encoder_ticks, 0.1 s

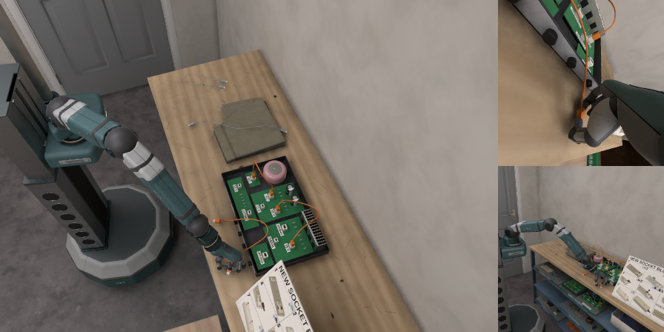R joints 45 68 67 1 -38, 577 -530 2, -11 -41 -90, 96 -27 0, 8, tips 17 30 107, 18 64 108, 7 43 74. Torso joints 649. Base. Camera 581 -1015 1410, 7 55 -83, 99 -13 0
2560,2825,2812,2058,1614,8,17,30,107,18,64,108,7,43,74,649,0,0,2048

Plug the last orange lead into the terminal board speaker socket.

2561,2825,2810,2060,1616,6,17,29,107,18,60,108,7,43,74,649,0,0,2048
